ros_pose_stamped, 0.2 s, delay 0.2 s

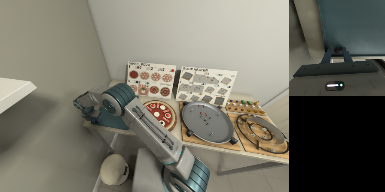R 315 569 16, 0 -1 -100, 4 -100 1, 36. Base. Head 8 46. Camera 3 161 673, 68 9 -72, 13 -99 0
pose: {position: {x: 0.3155, y: 0.5690, z: 0.0162}, orientation: {x: 1.000, y: 0.018, z: -0.001, w: 0.004}}
gripper: {position: 0.0357}
base: {forward: 0.0000, left: 0.0000, turn_left: 0.000}
head: {pan: 0.133, tilt: 0.810}

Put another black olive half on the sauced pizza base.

pose: {position: {x: 0.3155, y: 0.5692, z: 0.0169}, orientation: {x: 1.000, y: 0.019, z: -0.001, w: 0.003}}
gripper: {position: 0.0167}
